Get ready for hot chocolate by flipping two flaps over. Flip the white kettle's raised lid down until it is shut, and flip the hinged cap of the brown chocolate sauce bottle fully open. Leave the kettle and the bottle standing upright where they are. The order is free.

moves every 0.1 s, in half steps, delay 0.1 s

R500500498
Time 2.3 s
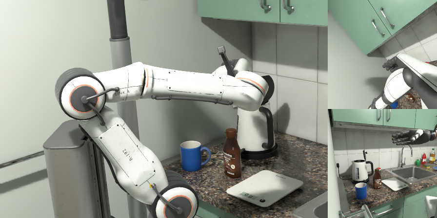C517 R524594619437525574573486567136t521485675i530648677m506649678r482650673l460647646e445573517

Ri499500500m500498500
R500498498i497500500m500473498r500485502l500497502
Ri494500500m501437479r501441491l502469509
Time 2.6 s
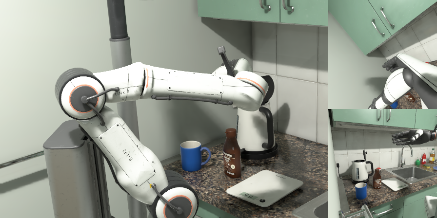C517 R524594619437525574573486567136t521485675i529648677m506642678r482646673l460646646e445573516

Ri493500499m502423446r502416458l509424494
Rm503445439r503429424l510414454
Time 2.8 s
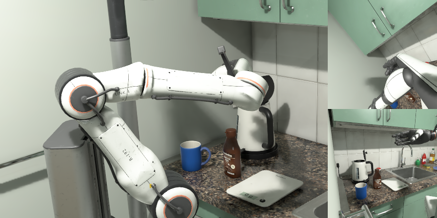C517 R524594619437525574573486567110t521484675i524647677m507585655r483589661l464609655e445573516

Rm502477457r501468434l507445436
Rr501494465l501486451
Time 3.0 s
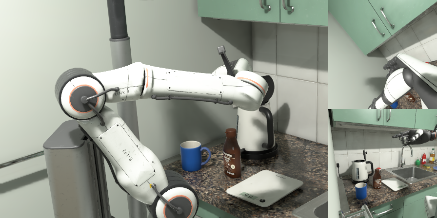C517 R524594619437525574573486567098t521484675i522643678m508563616r485556604l470554608e445573516

Rm500498491l501501481
Ri499501500m500500493r501500497l501501491
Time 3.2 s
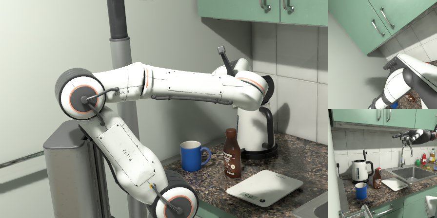C517 R524594619437525574573486567097t521484675i522643678m509562611r485556595l469555590e445573516

R502500502496500500500t500506501i500496500
R503500510490502497500t500511501i500490500
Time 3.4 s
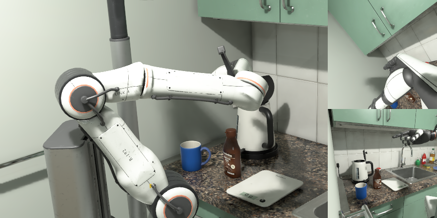C517 R524594620437526574573486567095t521486676i521642678m509562606r486557594l470555586e445573516

R507498518482504495500t500513501i500488500
R510498525474508492500t500513500i500489500
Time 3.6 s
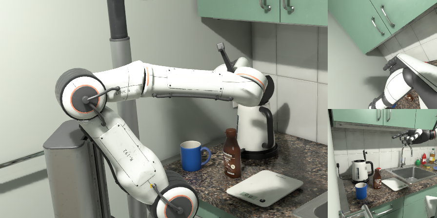C517 R525594622439531572573489567081t522495677i522633678m509562605r486557594l470555585e446573514

R514498527471510488500t500512500i500488500
R516498527471512486500t500512500i500488500
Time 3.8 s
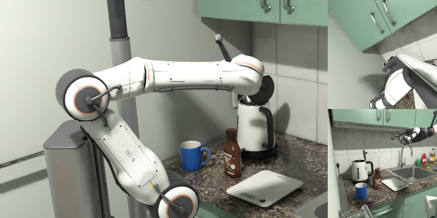C517 R526595625442541570575494566070t522503676i522626678m509562605r486557594l470555585e448573511

R520498527473514486500t500513500i500489500
R522498530475516486500t500512500i500488500
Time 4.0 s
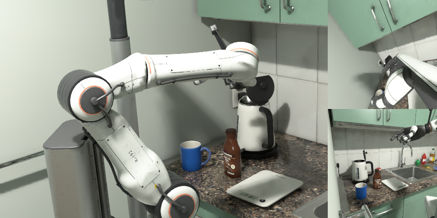C517 R529595628447551568578497563059t522510677i522619678m509562605r486557594l470555585e450572508

R526500530475518484500t500511500i500488500
R530502532477518482500t500510500i500490500
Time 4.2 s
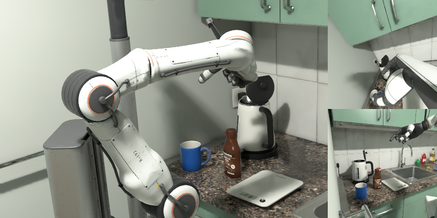C517 R532596631454560565581499558047t522518677i522611678m509562605r486557594l470555585e454571505

R534506536479516479500t500510500
R537514541482516477500t500503500i500495499
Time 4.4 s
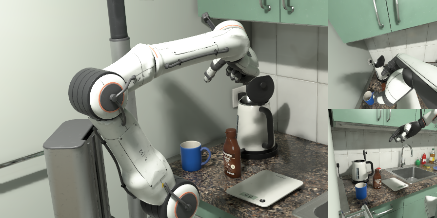C517 R536597635462568562584498554039t522524677i522606678m509562605r486557594l470555585e460569504

R539518547482516475500t500513498i501483497m500500496r500501497l500501497
R541522549484514475500t500502500i499500500m500500501r500501500l500501500
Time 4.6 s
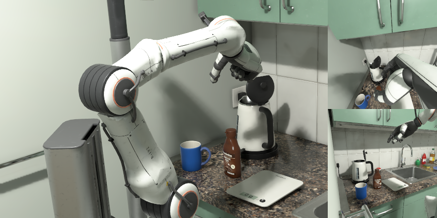C517 R540600640472576559587494549033t522527676i522601677m509562604r486557593l470555584e466567504

R547526553486512473500t500507500i500496500m500500499r500501500l500500499
R550532558488510469500t500496501i499509501m500500502r500500502l500500501
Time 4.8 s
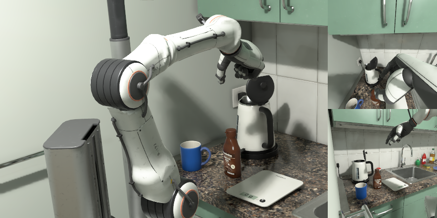C517 R546603646481581555588489546029t522530676i522601678m509562605r486557593l470556584e472565507

R552532562490508469500m500500501
R554530566492506469500l501500501
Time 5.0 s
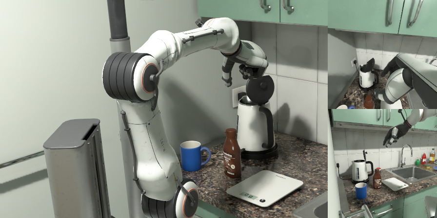C517 R552606652492585552587481545032t522529677i522604678m509562605r486557593l469556584e477563512

R558530566494504470500
R560530566494502470500
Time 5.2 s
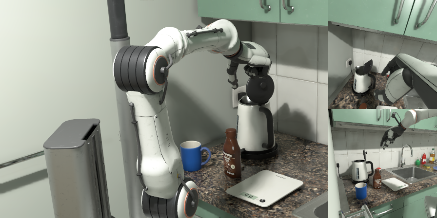C517 R559609660502587549586473544034t522528677i521605678m509562605r486557594l470556585e482561519

R562530564494502472500
R564526562494502474500
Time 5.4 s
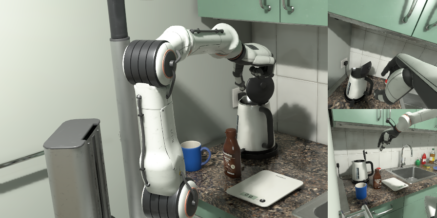C517 R566613667511588546583466545034t522528677i521605678m509562605r486557594l470556585e486560527

R566526561492504473500
R568524561488506473500
